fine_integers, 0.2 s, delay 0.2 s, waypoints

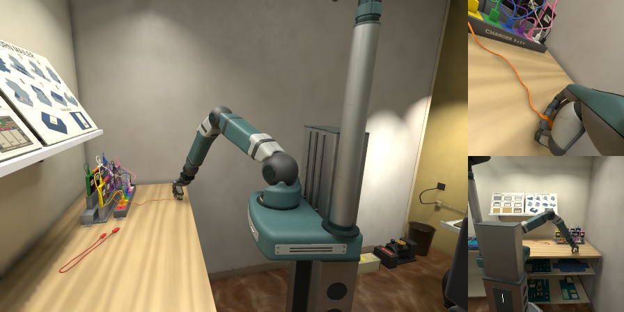R 483 -516 -4, 3 -1 -100, 59 -80 3, 2, tips 18 34 106, 18 57 108, 7 44 68. Base. Camera 251 696 501, -6 -98 -20, -100 6 3
48295,-51560,-431,29648,9787,428,152,1834,3396,10612,1841,5720,10791,656,4377,6796,0,0,0

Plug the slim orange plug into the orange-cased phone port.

48502,-51634,-641,28865,11105,-601,0,1853,3597,10519,1851,5499,10737,654,4378,6751,-4,0,-9
